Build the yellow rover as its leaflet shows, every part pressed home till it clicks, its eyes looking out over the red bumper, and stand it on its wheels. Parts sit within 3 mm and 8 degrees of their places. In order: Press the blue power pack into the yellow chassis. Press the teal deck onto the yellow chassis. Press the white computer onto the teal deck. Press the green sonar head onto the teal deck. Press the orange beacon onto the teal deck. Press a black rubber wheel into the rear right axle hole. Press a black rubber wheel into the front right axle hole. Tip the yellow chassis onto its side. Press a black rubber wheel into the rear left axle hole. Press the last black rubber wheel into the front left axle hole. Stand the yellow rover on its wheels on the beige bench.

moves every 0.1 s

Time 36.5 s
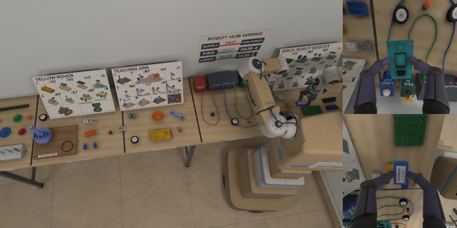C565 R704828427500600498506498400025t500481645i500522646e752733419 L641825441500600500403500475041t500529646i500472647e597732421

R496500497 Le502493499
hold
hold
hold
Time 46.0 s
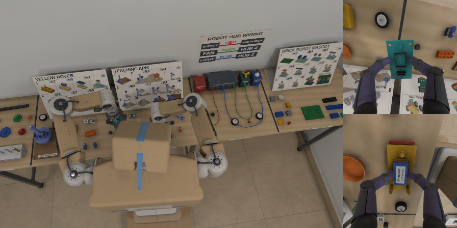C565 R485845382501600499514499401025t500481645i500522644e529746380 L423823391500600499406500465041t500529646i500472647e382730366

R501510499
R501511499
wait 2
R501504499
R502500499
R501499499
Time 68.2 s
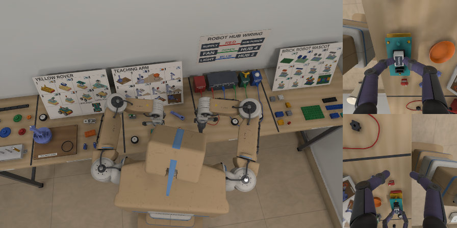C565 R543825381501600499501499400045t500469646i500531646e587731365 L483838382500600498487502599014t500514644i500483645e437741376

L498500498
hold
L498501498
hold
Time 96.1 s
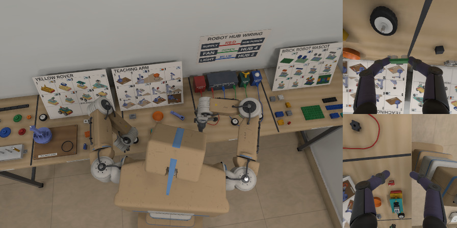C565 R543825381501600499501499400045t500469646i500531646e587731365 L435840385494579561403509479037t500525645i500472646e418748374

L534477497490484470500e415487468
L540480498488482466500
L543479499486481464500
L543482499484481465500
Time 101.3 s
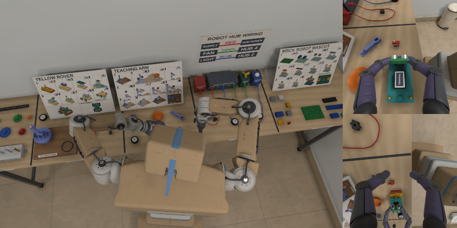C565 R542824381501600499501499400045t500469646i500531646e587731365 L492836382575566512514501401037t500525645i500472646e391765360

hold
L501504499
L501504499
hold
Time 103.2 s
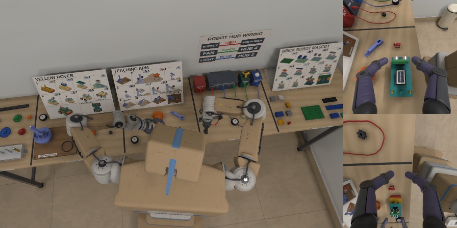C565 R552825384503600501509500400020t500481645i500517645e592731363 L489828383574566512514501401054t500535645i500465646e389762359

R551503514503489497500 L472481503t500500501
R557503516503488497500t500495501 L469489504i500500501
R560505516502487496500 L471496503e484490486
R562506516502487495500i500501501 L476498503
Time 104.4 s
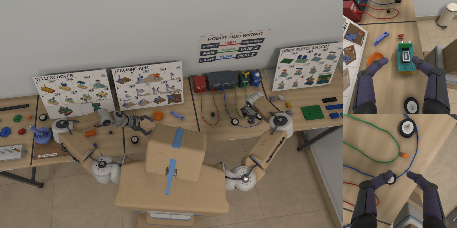C565 R619834403516598512554501416030t500477646i500523647e621738349 L473825385574566511514501401054t500535646i500465647e377755349

R528504507501494497500
R522503506501495498500
R516502504501496498500
R511501502
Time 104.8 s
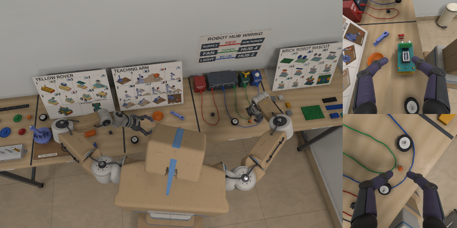C565 R628836405517598513560500420030t500477646i500523647e622740349 L473825385574566511514501401054t500535646i500465647e377755349

R505500501501499499500
hold
hold
hold
R499508498
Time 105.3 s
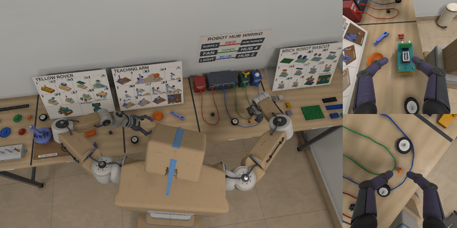C565 R629837406518597514560500420030t500477646i500523647e622741349 L473825385574566511514501401054t500535646i500465647e377755349

R499518498
R499523498
R499520498
R499516498500500500500
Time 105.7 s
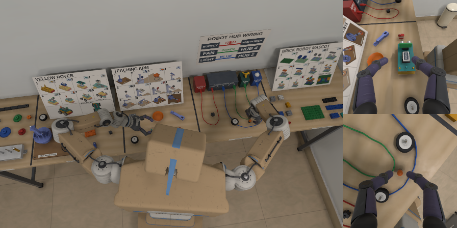C565 R629845405518597514560500420030t500477646i500523647e620746350 L473825385574566511514501401054t500535646i500465647e377755349

R500511499
R499506499
R500502499
hold
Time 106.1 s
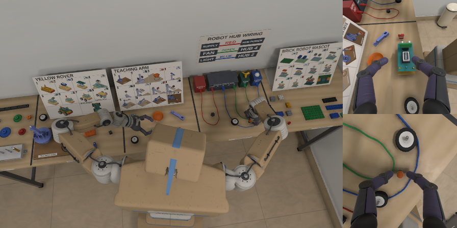C565 R629849406518597513560500420030t500477646i500523647e619749351 L473825385574566511514501401054t500535646i500465647e377755349

R500499498
R499499498
hold
Rt500504500i500495500
hold
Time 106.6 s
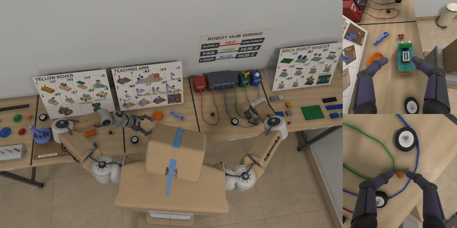C565 R628849405518597513560500420026t500478646i500521647e619749351 L473825385574566511514501401054t500535646i500465647e377755349

Rt500504500i500494500
Rt500504500i500494500
Rt500504500i500494500
Rt500504500i500494500
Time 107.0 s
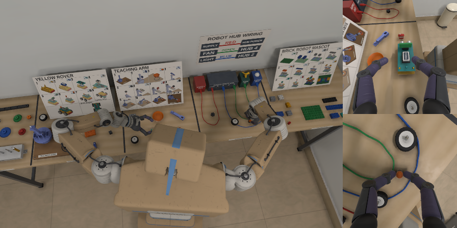C565 R628849405518597513560500420015t500483646i500514647e619749351 L473825385574566511514501401054t500535646i500465647e377755349

Rt500504500i500494500
Rt500506498i500490496
Rt500519491i500471484
Rt500531481i500457467
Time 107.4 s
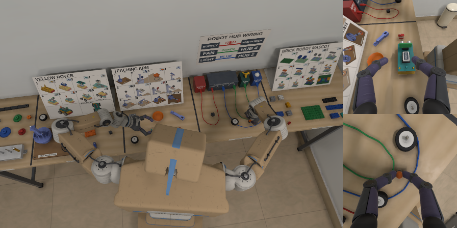C565 R628849405518597513560500420011t500485646i500512647e619749351 L473825385574566511514501401054t500535646i500465647e377755349

R500497499t500534478i500453462
R500488499t500534478 L500498500
R497478497500501500500t500533479 L500497500
R487471492500503500500
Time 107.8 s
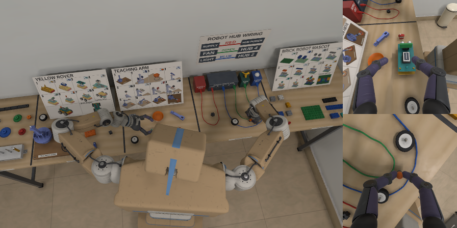C565 R628845405518597514560500420008t500487644i500511646e620746350 L473825385574566511514501401054t500535646i500465647e377755350

R473470485500505500500
R459476478499509500500 L499499499
R447481472499511501500
R443486469499512501500
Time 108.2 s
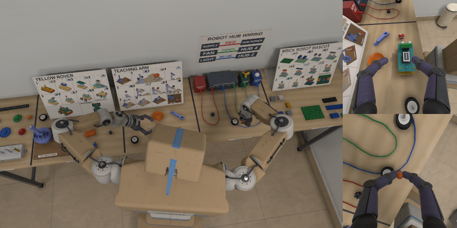C565 R613835398519597512551501414008t500487644i500511646e622740348 L473824385574566511514501401054t500535646i500465647e377755349

R440487468499513501500
R439488469499513500500e473489520
R440488469499513500500e464481523
R440489468498513500500e455477524
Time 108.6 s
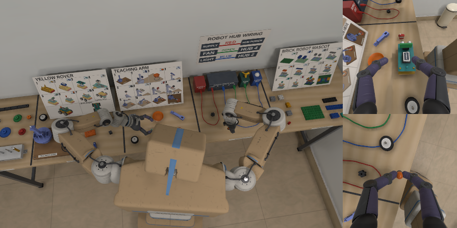C565 R586830384521597508533501406008t500487644i500511646e613735355 L473824385574566511514501401054t500535646i500465647e377755350

R441489467498513500500e450478522
R442490468499512500500e448479518
R444491469499512501500e448485514
R448492471499512500500e448486510
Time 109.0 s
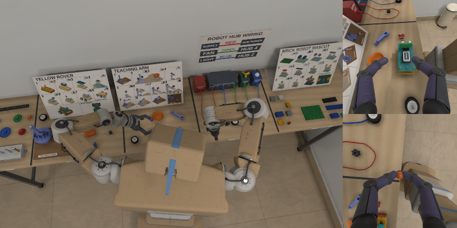C565 R562826371522597504516501401008t500487644i500511646e592726362 L473824385574566511514501401054t500535646i500465647e377755350

R453493474499510500500e451489506
R460495477499509500500
R466495480499508501500
R472496483499506500500
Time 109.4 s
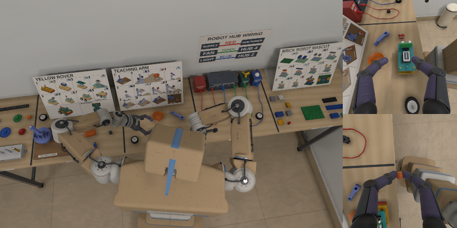C565 R546824363523597501504500400008t500487644i500511646e575724364 L472824385574566511514501401054t500535646i500465647e377755350

R478497486499504500500e477497499
R484498490500504500500e480494497
R489498493e486493497
R495498496e493497498
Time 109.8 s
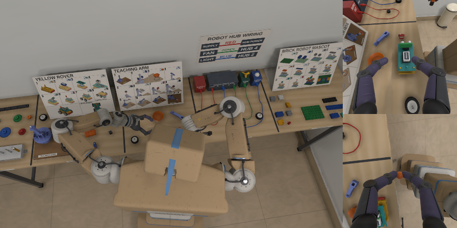C565 R540824360523597500500500400008t500487644i500511646e566722363 L472824385574566511514501401054t500535646i500465647e377755350

Re499499500
R501499499
hold
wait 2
L501498499
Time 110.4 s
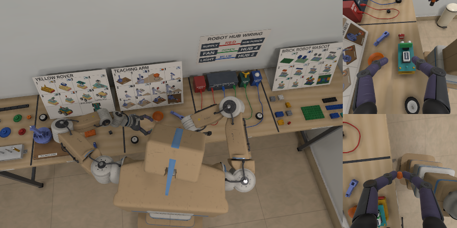C565 R540824360523597500500500400008t500487644i500511646e565722363 L472824385574566511514501401054t500535646i500465647e377755350

R502499498
hold
hold
hold
L501498499 B500504501
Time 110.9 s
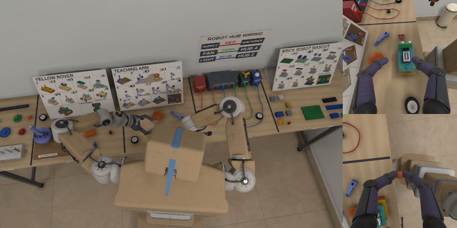C565 R540824359523597500500500400008t500487644i500511646e566722363 L473824385574566511514501401054t500535646i500465647e377755350

B499515505
B497529511
R497498499 B495542515
B495547517
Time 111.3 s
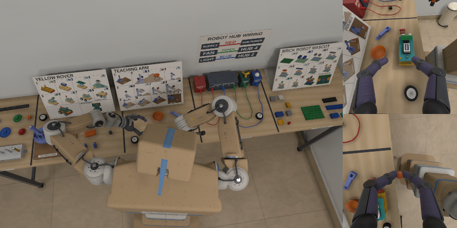C565 R528824360523597501502500400008t500487644i500511646e553722364 L460824384574566513517501401054t500535646i500465647e365755346

B495546517
B496539514
B497527509
B500513505
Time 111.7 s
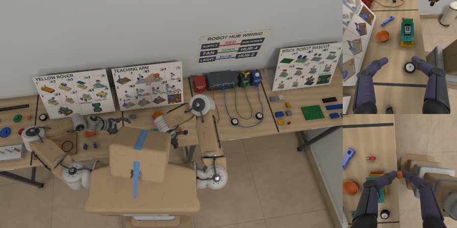C565 R509823360523597502506500400008t500487644i500511646e535722366 L440824382574566516520501402054t500535646i500465647e348755340

B506512505
B514522507
B522535511
B528543514
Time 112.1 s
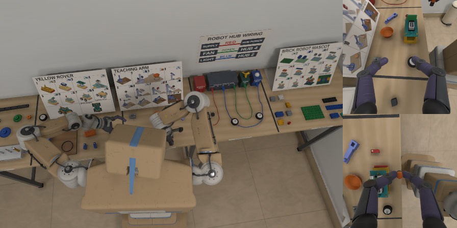C565 R500824366522597502508500400008t500487644i500511646e524722372 L431824386573566518523501403054t500535646i500465647e338755342

B530547516
B529546515
B524538512
B518527509
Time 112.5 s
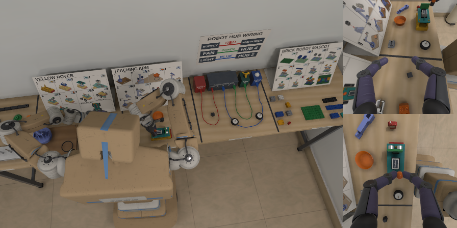C565 R477824378523597503513500401008t500487644i500511646e502722385 L406825395572566521527501404054t500535646i500465647e317755347

B509514505
hold
hold
hold
